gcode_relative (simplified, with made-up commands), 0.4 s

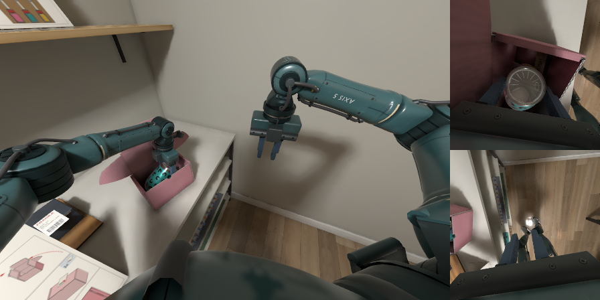R 385 -222 1130, 1 1 -100, -48 -88 -1, 27. L 593 101 941, 4 16 -99, -84 -52 -12, 74. Base. Head -15 41. Camera 110 -22 1424, 72 -20 -66, -27 -96 0

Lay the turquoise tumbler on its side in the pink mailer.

T2 G91 G1 X12.3 Y-15.2 Z-30.3 A-2.0 B-1.0 C-0.1 S49.7
